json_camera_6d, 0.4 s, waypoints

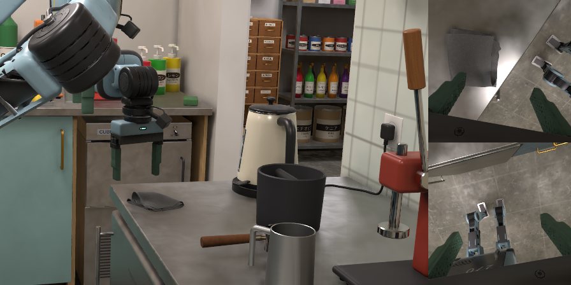R -237 -74 1286, -5 98 20, 31 21 -93, 110. L -177 68 1629, -5 98 21, -81 9 -58, 91. Camera 486, 5 -98 -20
{"right": {"position": [-0.237, -0.074, 1.286], "rotation": [0.949, -0.015, 0.315, 0.311, 0.209, -0.927], "gripper": 0.110}, "left": {"position": [-0.177, 0.068, 1.629], "rotation": [0.588, 0.196, -0.785, -0.807, 0.088, -0.583], "gripper": 0.091}}

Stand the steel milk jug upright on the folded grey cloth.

{"right": {"position": [-0.237, -0.074, 1.286], "rotation": [0.949, -0.015, 0.315, 0.311, 0.209, -0.927], "gripper": 0.110}, "left": {"position": [-0.183, 0.061, 1.631], "rotation": [0.588, 0.201, -0.784, -0.807, 0.072, -0.587], "gripper": 0.100}}
